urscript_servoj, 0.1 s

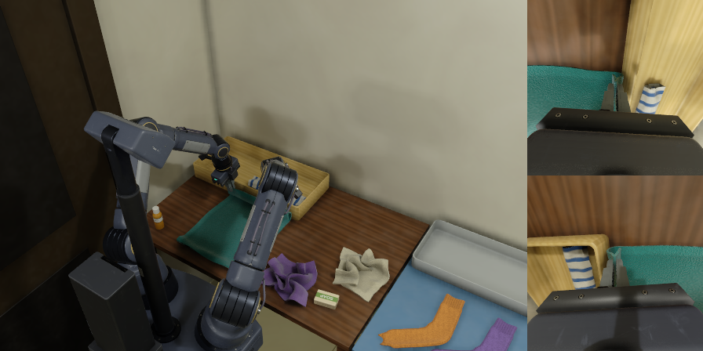R joints -21 56 4 76 -35 50 -46, 582 -7 59, 21 0 -98, -98 0 -21, 4. L joints 5 42 7 86 -36 45 -69, 582 229 59, 21 1 -98, 98 0 21, 4. Torso joints 493. Base. Camera -607 -828 1376, 62 47 -63, 57 -82 -5
servoj([-0.3655, 0.9703, 0.0629, 1.3244, -0.6129, 0.8721, -0.8014]) # right
rq_move(245) # right
servoj([0.0955, 0.7368, 0.1272, 1.4959, -0.6312, 0.7851, -1.1973]) # left
rq_move(245) # left
set_torso([0.493])
set_base([0.000, 0.000, 0.0000])

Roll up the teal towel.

servoj([-0.3666, 0.9713, 0.0632, 1.3220, -0.6124, 0.8751, -0.8013]) # right
rq_move(199) # right
servoj([0.0988, 0.7374, 0.1281, 1.4946, -0.6300, 0.7858, -1.2008]) # left
rq_move(199) # left
set_base([0.000, 0.000, 0.0001])
